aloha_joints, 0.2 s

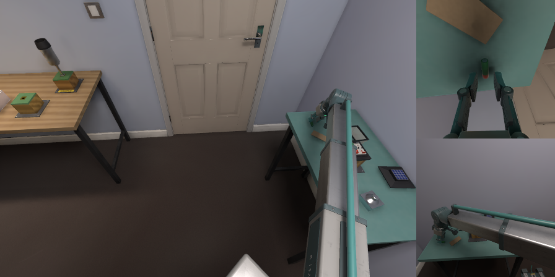R joints -20 85 240 216 8 -66 -23, 963 367 45, 26 22 -94, -66 75 0, 28. Torso joints 650. Base. Camera 7 225 834, 43 45 -78, 72 -69 0
[-0.354, 1.482, 0.240, 0.216, 0.133, -1.160, -0.395, 0.29, 0.650, 0.000, 0.000, 0.000]

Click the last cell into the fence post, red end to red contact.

[-0.354, 1.463, 0.242, 0.218, 0.135, -1.142, -0.398, 0.29, 0.650, 0.000, 0.000, 0.000]
